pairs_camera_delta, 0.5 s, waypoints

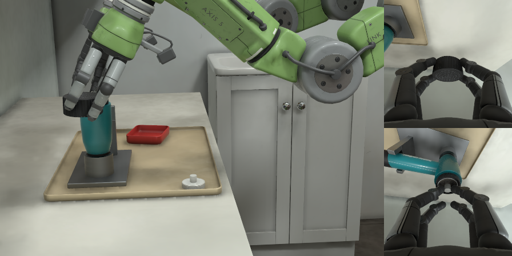R -197 -78 1072, -39 91 11, 31 24 -92, 11, tips 18 -13 147, 18 13 147, -18 12 147, -18 -12 147. L -164 -39 875, -48 86 19, 9 26 -96, 42, tips 19 29 146, 18 -30 146, -18 -29 146, -18 29 146. Base. Camera 384, -2 -97 -26

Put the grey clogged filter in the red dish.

R: position x=+0 y=-9 z=-2 rotation rx=+0.0 ry=-0.1 rz=-0.1 grip=-11 thumb thumb_x=+0 thumb_y=+5 thumb_z=-2 index index_x=+0 index_y=-8 index_z=-3 middle middle_x=+0 middle_y=-7 middle_z=-3 ring ring_x=+0 ring_y=+7 ring_z=-3 | L: position x=+0 y=+0 z=+0 grip=-15 thumb thumb_x=-1 thumb_y=-26 thumb_z=-9 index index_x=+2 index_y=+38 index_z=-16 middle middle_x=+2 middle_y=+38 middle_z=-16 ring ring_x=+2 ring_y=-38 ring_z=-17 | base forward=+0 left=+0 turn_left=+0.0
